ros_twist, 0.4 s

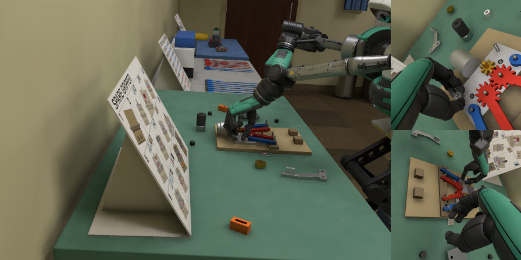R 451 -50 131, 0 -1 -100, 49 87 -1, 22, tips 15 29 124, 24 65 125, 6 65 125, -10 41 66, -22 39 60. L 599 148 34, 0 1 -100, -94 34 0, 7, tips 15 -34 124, 24 -55 125, 6 -57 125, -10 -43 56, -22 -42 51. Base. Camera 746 1239 446, -1 -94 -35, -100 -1 5

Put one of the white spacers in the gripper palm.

right_twist: {linear: {x: 0.070, y: 0.001, z: 0.000}, angular: {x: 0.00, y: 0.00, z: -0.40}}
right_gripper: {position: 0.027}
right_thumb: {thumb_x: 0.000, thumb_y: -0.007, thumb_z: 0.000}
right_index: {index_x: 0.000, index_y: 0.008, index_z: 0.000}
right_middle: {middle_x: 0.000, middle_y: 0.005, middle_z: 0.001}
right_ring: {ring_x: 0.000, ring_y: 0.000, ring_z: 0.000}
right_little: {little_x: 0.000, little_y: 0.000, little_z: 0.000}
left_twist: {linear: {x: 0.001, y: 0.000, z: 0.002}, angular: {x: 0.00, y: 0.00, z: 0.00}}
left_gripper: {position: 0.006}
left_thumb: {thumb_x: -0.005, thumb_y: 0.030, thumb_z: 0.008}
left_index: {index_x: 0.004, index_y: -0.020, index_z: 0.007}
left_middle: {middle_x: 0.000, middle_y: -0.014, middle_z: 0.005}
left_ring: {ring_x: 0.000, ring_y: 0.000, ring_z: 0.000}
left_little: {little_x: 0.000, little_y: 0.000, little_z: 0.000}
cmd_vel: {linear: {x: 0.000, y: 0.000}, angular: {z: 0.000}}
